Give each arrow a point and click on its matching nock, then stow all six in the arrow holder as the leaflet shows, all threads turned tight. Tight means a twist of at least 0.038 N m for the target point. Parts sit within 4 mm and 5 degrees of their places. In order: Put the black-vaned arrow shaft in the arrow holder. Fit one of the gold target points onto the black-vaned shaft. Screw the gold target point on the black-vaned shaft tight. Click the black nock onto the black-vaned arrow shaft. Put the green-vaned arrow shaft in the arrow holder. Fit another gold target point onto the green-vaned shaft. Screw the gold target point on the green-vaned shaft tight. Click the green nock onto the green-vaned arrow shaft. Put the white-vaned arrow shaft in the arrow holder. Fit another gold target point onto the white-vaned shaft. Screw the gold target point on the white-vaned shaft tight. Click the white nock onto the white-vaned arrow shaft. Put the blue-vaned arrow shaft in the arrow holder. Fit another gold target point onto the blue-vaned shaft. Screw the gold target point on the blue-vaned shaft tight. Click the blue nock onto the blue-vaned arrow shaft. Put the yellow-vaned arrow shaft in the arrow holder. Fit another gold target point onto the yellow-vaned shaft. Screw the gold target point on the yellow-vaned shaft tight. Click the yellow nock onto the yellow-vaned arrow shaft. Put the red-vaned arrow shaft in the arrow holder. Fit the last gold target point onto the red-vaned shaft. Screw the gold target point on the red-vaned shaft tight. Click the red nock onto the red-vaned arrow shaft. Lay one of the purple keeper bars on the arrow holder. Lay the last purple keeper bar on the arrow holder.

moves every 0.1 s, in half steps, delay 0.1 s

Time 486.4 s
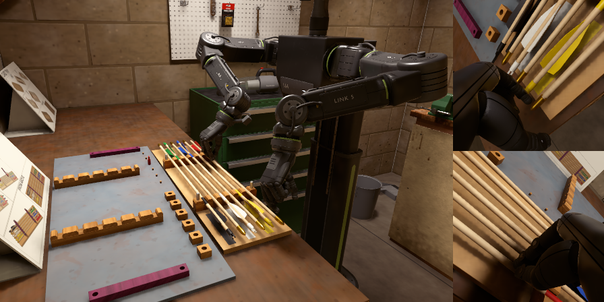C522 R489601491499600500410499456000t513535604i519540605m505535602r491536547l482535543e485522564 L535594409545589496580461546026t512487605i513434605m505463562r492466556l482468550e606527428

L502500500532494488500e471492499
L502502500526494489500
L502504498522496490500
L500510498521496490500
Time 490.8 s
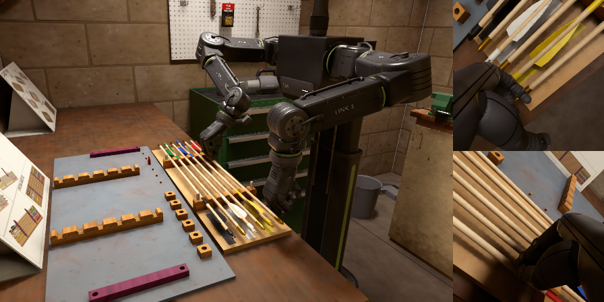C522 R489601491499600499410499456000t513534604i519539605m505534602r491536547l482535543e485522564 L536596409556578527571438534027t512487605i512433605m505463562r492466556l482468550e598527427

L503526504
L516522509
L520520510i500491501
L523522512i500488501
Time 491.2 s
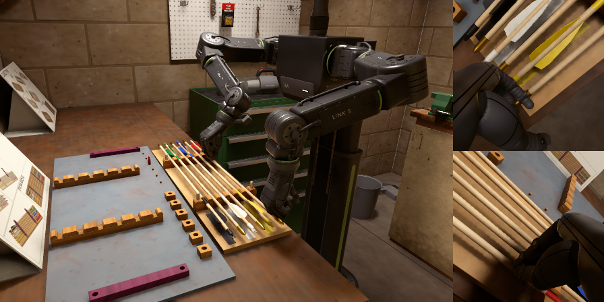C522 R489601491499600499410499456000t513534604i519539605m505535602r491536547l482535543e485522564 L536598410555579527571439535022t512487605i513442604m505463562r492466556l482468550e596528427

L525526512i500487501
L523526512i500485501e516500499
L520520508i500485500
L522504510i500485500
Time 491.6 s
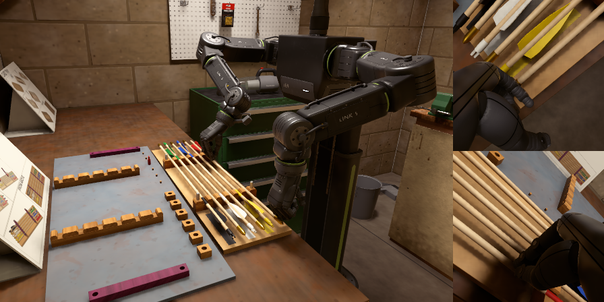C522 R489601491499600499410499457000t513535604i519540605m505535602r491536547l482535543e485522564 L540601412555579527571439535024t512487605i513438606m505463562r492466556l482468550e600529427

L525486512i500487499
R501532504 L509468504i500491499
L487456496i500503500
R501530506 L463464485i500508500
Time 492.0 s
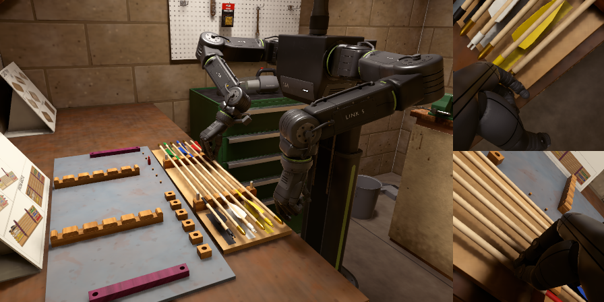C522 R489601491499600499410499457000t513534604i519539605m505534602r491536547l482535543e485522564 L543598413555579527571439535031t512487605i513425605m505463562r492466556l482468550e604528427

L452480481i500509500
L460494483
hold
L491500498
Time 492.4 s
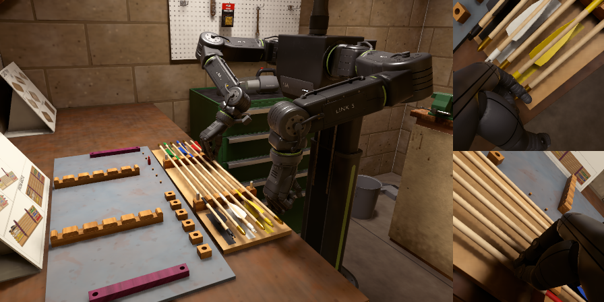C522 R489601491499600499410499456000t513534604i519539605m505534602r491536547l482535543e484522564 L537594410556578527571438534026t512487605i513434605m505463562r492466556l482468550e598527427

hold
hold
R501530504 L491516496
L484528493
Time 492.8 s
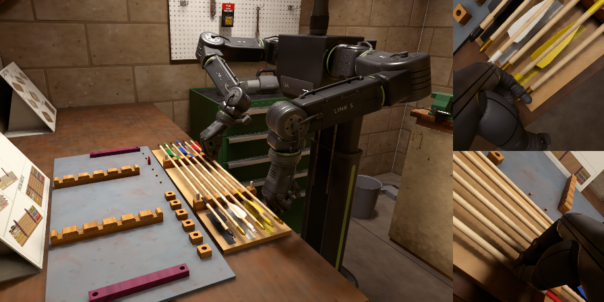C522 R489601491499600499410499456000t513534604i519539605m505534602r491536547l482535543e484522564 L537594410556579527571438534026t512487605i513434605m505463562r492466556l482468550e597527427

L491532498
L505524505
L520520510i499495501
L527520513i499492502
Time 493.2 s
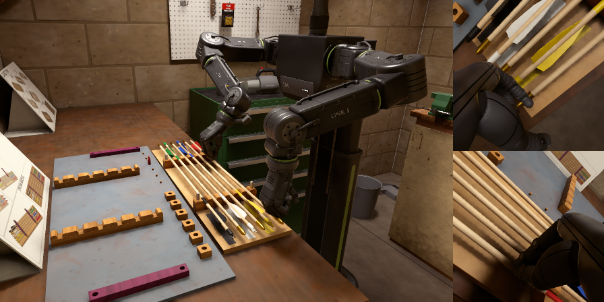C522 R489601491499600499410499457000t513534604i519539605m505534602r491536547l482535543e485522564 L536598409555579527571439535023t512487605i513441604m505463562r492466556l482468550e595528427

Rt501513495i499494497m499500500 L527520513i499490502
Rt500507498i499497499m500503502r500499501l501499501 L527526513i500491501
L522530510i500492500
R500530502r500499503l501499502 L511526502i500492500
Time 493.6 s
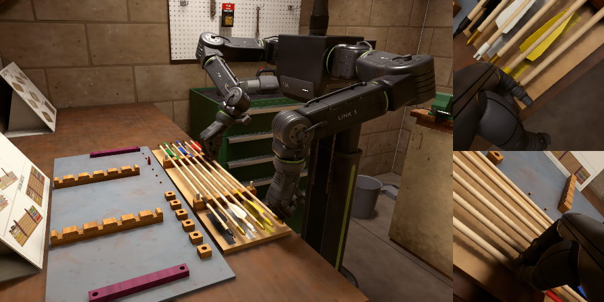C522 R489601492499600499410499457000t513534604i520540605m504534602r492536548l482535544e485522564 L540600412555580526571439535024t512487605i513437606m505463562r492466556l482468550e600528427

R498530502 L500522500i500492500
R496532501 L500524500i500491499
L500526500i500490499
Rr500500501l500499501 L502528500i500488499
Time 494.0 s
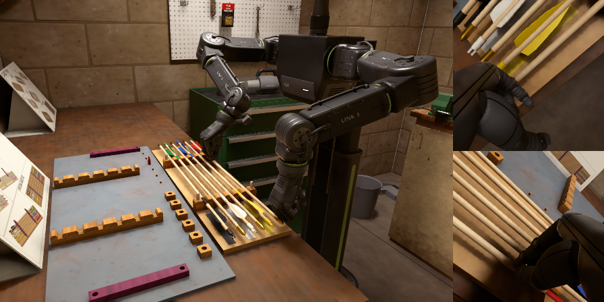C522 R489601492499600499410499457000t513534604i519540605m504534602r492535550l482534545e485522564 L541602412554580526572440535023t512487605i513439606m505463562r492466556l482468550e601529427

L502528500
L502530500i500486499
R496532499 Li500485499
Li500484499
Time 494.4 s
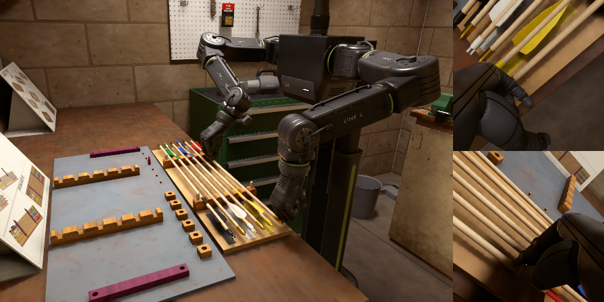C522 R490601492499600498410499457000t513534604i519541605m504535602r492535551l482533546e485522564 L541602412552582526573442536023t512487605i513439605m505463562r492466556l482468550e602529427

Li500484499
Li500484498
Li500484498
Li501483498
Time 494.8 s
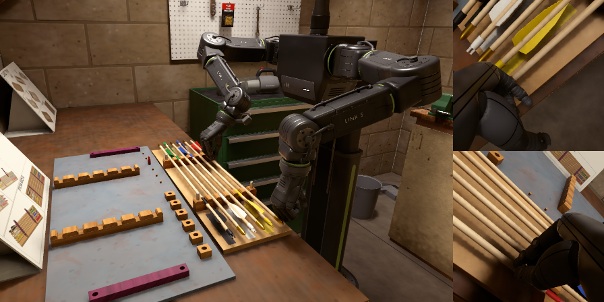C522 R489601492499600498410499457000t513534604i519541605m504535602r492535551l482533546e485522564 L542602412551582525574443536024t512487605i512438605m505463562r492466556l482468550e603529427

L502524498i501482498
R498530500 L504516499
R500530502 L511502502i501483498
L515488505i501485498
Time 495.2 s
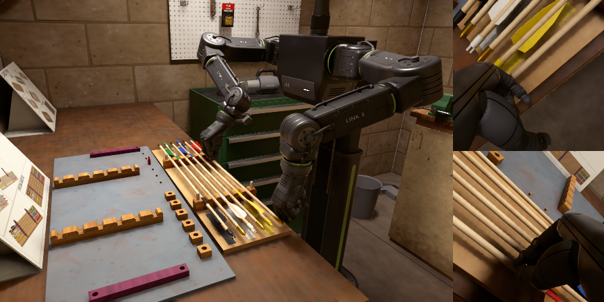C522 R490601492499600499410499457000t513534604i519541605m504535602r492535551l482533546e485522564 L542602413551582525574443536027t512487605i512433605m505463562r492466556l482468550e604529427

R500518502 L516472507
R501496504 L509460506i501495499
R501476504 L505452505i500507501
R501456504t500508497i499498499m500503501e499488506 L503450504i499513502e504482501
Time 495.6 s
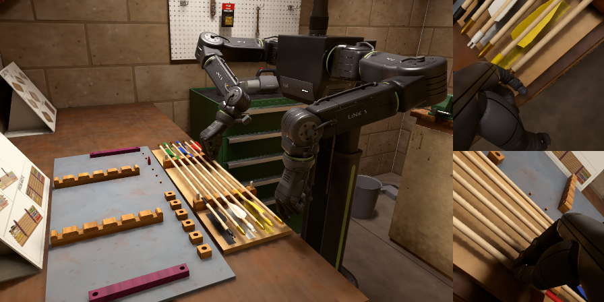C522 R489600491500600500410500456000t513534604i519540605m505536603r492535551l482533546e484522564 L544598413555579527571439535033t512487605i513420603m505463562r492466556l482468550e606529428

R503450506t500509497i499497499e503468504 L503460506i499512502
Rt501510496i499496498m500500499r500500499l500501500 L503474506i500508501
Rt501511496i499495498m500499499l500501499 L503488506
R500496502t501511496m500498499
